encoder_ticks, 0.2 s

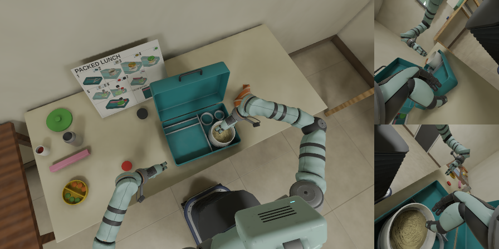R joints 71 66 -47 107 131 -82 -16, 483 -149 918, 0 0 -100, 0 100 0, 24, tips 13 21 105, 17 57 106, 3 58 105. L joints 39 76 -25 118 129 -66 -31, 445 202 889, 10 -20 -97, -11 97 -21, 21, tips 13 -23 104, 18 -56 105, 4 -56 105. Torso joints 172. Base. Camera 327 171 1823, 27 -18 -95, -44 -90 5
2850,2805,1510,3263,3543,1120,1867,24,13,21,105,17,57,106,3,58,105,2491,2911,1767,3388,3515,1302,1697,21,13,-23,104,18,-56,105,4,-56,105,172,0,0,2048

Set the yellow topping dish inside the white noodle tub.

2851,2804,1509,3263,3542,1120,1867,24,13,21,105,17,57,106,3,58,105,2422,2964,1821,3349,3537,1308,1638,21,13,-23,104,18,-56,105,4,-56,105,172,0,0,2048
